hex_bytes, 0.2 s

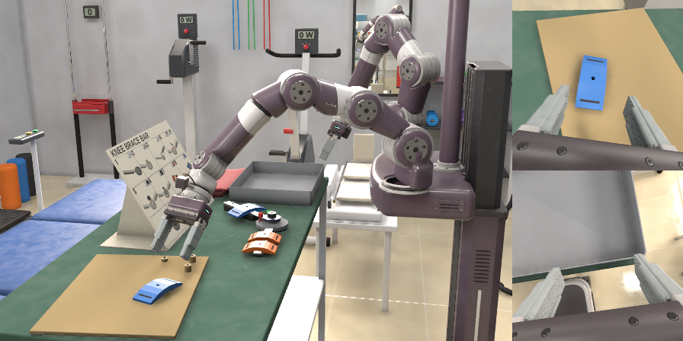R 231 500 2060, -42 90 10, 22 0 98, 94. L -201 529 1274, -37 72 -58, -85 -1 53, 74. Base. Camera 614, 0 26 96, 100 2 0

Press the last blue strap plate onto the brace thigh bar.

8017FB7FF8008008000009067AC92B8337FD7C9370800800800
